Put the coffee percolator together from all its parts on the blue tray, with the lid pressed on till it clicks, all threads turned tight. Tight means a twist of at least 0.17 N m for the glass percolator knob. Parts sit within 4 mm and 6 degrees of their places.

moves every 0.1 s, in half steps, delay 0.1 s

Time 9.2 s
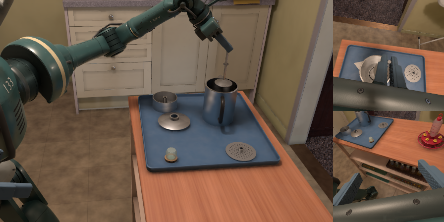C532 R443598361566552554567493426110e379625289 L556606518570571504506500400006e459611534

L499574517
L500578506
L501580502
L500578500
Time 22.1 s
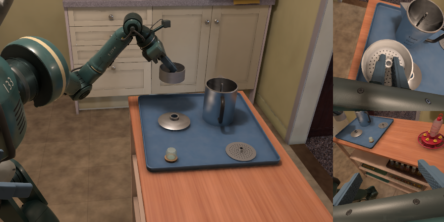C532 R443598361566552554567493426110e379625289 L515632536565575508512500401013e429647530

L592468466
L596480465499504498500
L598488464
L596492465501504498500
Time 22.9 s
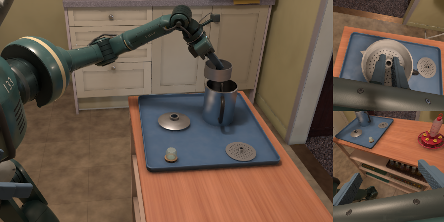C532 R443598361566552554567493426110e379625289 L553625523565575505507501400013e452617537

L506520498
hold
hold
hold
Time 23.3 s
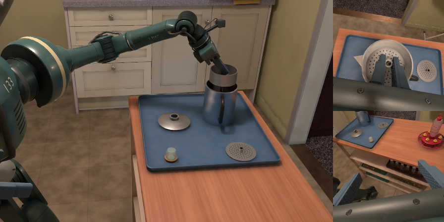C532 R443598361566552554567493426110e379625289 L556628522566575504506500400013e452617537

L500502500
L499506498
L499510498
L499510498
L500508500
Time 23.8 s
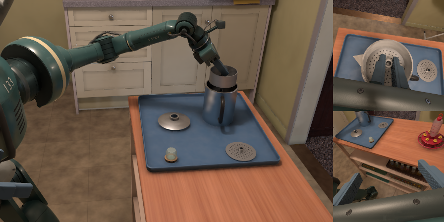C532 R443598361566552554567493426110e379625289 L556629522566575504506500400013e452617537

L500508500
L500510500
L500510500
L500506500
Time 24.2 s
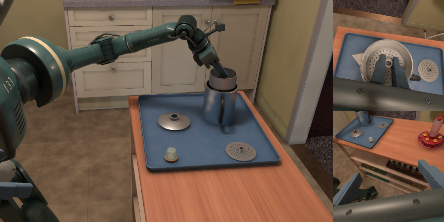C532 R443598361566552554567493426110e379625289 L556631522566575504506500400013e452618537

hold
hold
L500514500
L500530500
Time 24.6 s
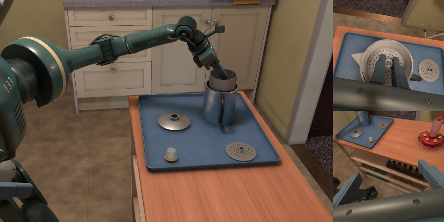C532 R443598361566552554567493426110e379625289 L556632522566575504506500400013e452619537

L498538501
L498540501
L500542500
L500540500
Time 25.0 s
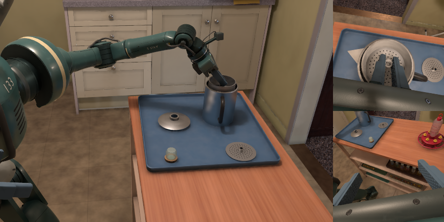C532 R443598361566552554567493426110e379625289 L556640522566575504506500400013e450622536

L498530501
L499518498
L500512500
L500510500
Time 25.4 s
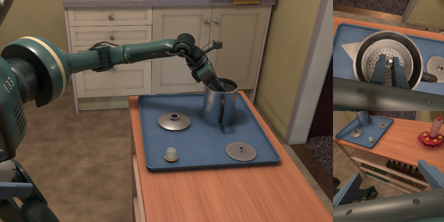C532 R443598361566552554567493426110e379625289 L555646521566575504506500400013e449625536

hold
L500502500
hold
hold
L500500500500500500516
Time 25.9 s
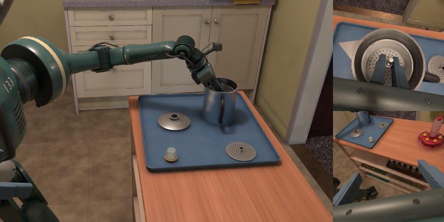C532 R443598361566552554567493426110e379625289 L555648521566575504506500400013e448626536

hold
hold
hold
hold
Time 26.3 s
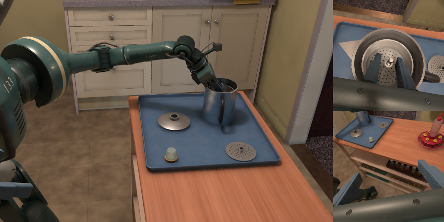C532 R443598361566552554567493426110e379625289 L555648521566575504506500400029e448626536

hold
L500492500
L500476500
L500458500
L500446500499500502500
L500446500
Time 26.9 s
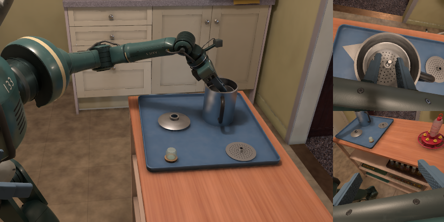C532 R443598361566552554567493426110e379625289 L555643521566575504506500400029e449624536

L500458500501500502500
L500474500
hold
hold
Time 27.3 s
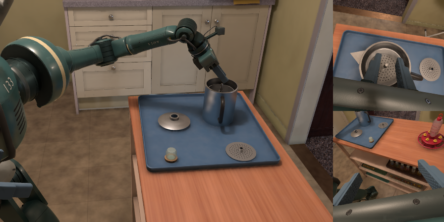C532 R443598361566552554567493426110e379625289 L555634522565576504506500400029e452619536

L502500499
hold
L500500500
L500494494500500500503
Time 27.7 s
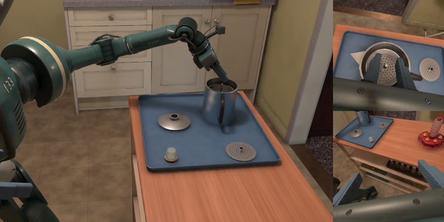C532 R443598361566552554567493426110e379625289 L556633521565576504506500400029e452619536

L505486482500502500500
L511484459
L517494432500504500500
L522504412
